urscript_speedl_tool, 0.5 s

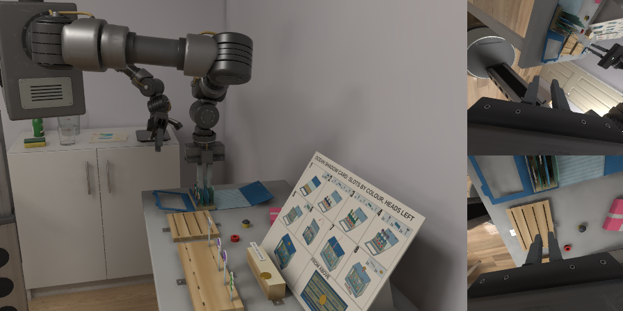R -79 473 1226, 0 100 0, 96 0 27, 13. L -269 463 1575, 10 56 -82, 32 -80 -50, 24. Base. Camera 602, 0 30 95, 100 -1 0

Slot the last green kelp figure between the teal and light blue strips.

speedl(in_tool([-0.228, -0.021, -0.017, 0.00, 0.01, 0.02]), a=5) # right
rq_move(226) # right
speedl(in_tool([0.000, 0.000, 0.000, 0.00, 0.00, 0.00]), a=5) # left
rq_move(199) # left
set_base([0.000, 0.000, 0.000])
